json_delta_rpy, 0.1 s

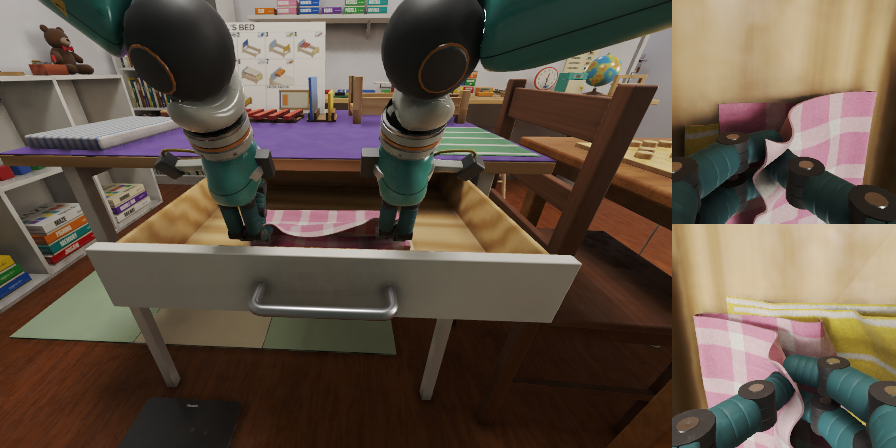R 540 -54 725, 46 0 -89, -89 0 -46, 0, tips 0 -2 145, 12 8 144, -12 6 147. L 533 132 724, 47 1 -88, 88 1 47, 0, tips 0 -2 143, 12 -9 145, -12 -10 145. Base. Head 3 29. Camera 184 5 916, 88 4 -48, 5 -100 0

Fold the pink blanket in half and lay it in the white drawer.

{}
